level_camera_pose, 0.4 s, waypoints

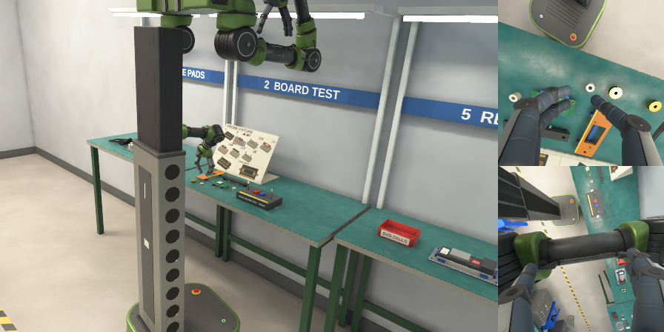R 95 -48 1479, 0 100 0, 79 0 62, 126, tips 0 -75 146, 12 74 147, -12 74 147. L -202 683 1882, 1 100 -1, -89 1 45, 28, tips 0 23 145, 12 -22 147, -12 -22 147. Base. Camera 1572, 2 32 95, 100 -6 0
R524488620500600500579500562126t500500500i500500500m500500500 L450671720501600499411501545028t500500500i500500500m500500500 B500500500

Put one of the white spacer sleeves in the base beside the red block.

L445681725500600500404500529028
